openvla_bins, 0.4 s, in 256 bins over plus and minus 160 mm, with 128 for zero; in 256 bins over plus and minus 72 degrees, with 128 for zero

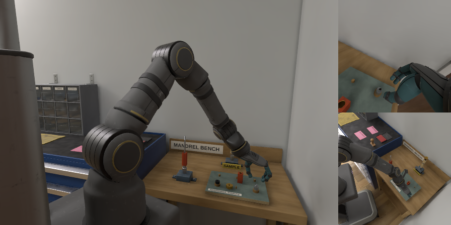R 313 229 738, 14 90 41, 87 9 -48, 29, tips 13 18 104, 20 61 105, 6 60 105. Base. Camera 1217, 0 -99 -17

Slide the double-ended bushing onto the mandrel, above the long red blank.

132 153 141 128 128 127 93 128 128 128 128 128 128 128 128 128 128 128 128
